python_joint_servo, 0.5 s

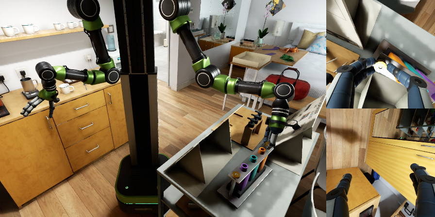R joints 47 -18 132 -12 -112 -21, 302 -481 198, 45 -45 -77, 74 -29 61, 126, tips 0 -75 146, 12 74 147, -12 74 147. L joints 52 29 69 37 -88 108, 489 635 155, -2 0 -100, 92 -39 -2, 23, tips 0 21 144, 12 -20 146, -12 -18 146. Torso joints 813. Base. Camera 1130 156 744, -85 1 -53, 1 100 0
right.servo_j([0.816, -0.309, 2.304, -0.216, -1.958, -0.363])
right.gripper.move(0.126)
right.move_thumb(0.000, -0.075, 0.146)
right.move_index(0.012, 0.074, 0.147)
right.move_middle(-0.012, 0.074, 0.147)
left.servo_j([0.902, 0.512, 1.212, 0.650, -1.530, 1.877])
left.gripper.move(0.023)
left.move_thumb(0.000, 0.021, 0.144)
left.move_index(0.012, -0.020, 0.146)
left.move_middle(-0.012, -0.018, 0.146)
torso.move(0.813)
base.move(0.000, 0.000, 0.000)

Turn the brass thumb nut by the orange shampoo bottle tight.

right.servo_j([0.815, -0.310, 2.305, -0.216, -1.958, -0.362])
left.servo_j([0.826, 0.372, 1.428, 0.221, -1.137, 2.795])
left.gripper.move(0.005)
left.move_thumb(0.000, 0.007, 0.140)
left.move_index(0.012, -0.008, 0.142)
left.move_middle(-0.012, -0.007, 0.142)
